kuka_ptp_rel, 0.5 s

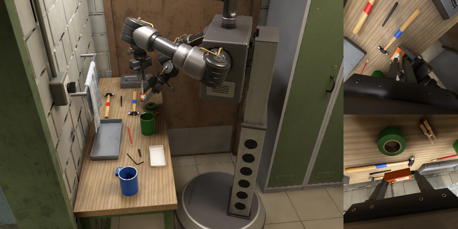R joints 54 29 -80 125 -54 -67 118, 482 -59 85, 64 36 -68, -49 87 0, 69. L joints 105 -13 -109 78 -70 18 -38, 495 -78 180, 0 -1 -100, -64 -77 1, 17. Torso joints 757. Base. Camera -58 1333 971, 22 -80 -56, -97 -26 -1

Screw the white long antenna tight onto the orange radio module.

R: PTP_REL {A1 0.30, A2 -0.19, A3 0.05, A4 0.06, A5 -1.05, A6 0.07, A7 1.10}
R: GRIP(59.0)
L: PTP_REL {A1 0.12, A2 0.01, A3 -0.02, A4 0.06, A5 0.12, A6 -0.09, A7 56.33}
SET_torso({t1 -1.2})
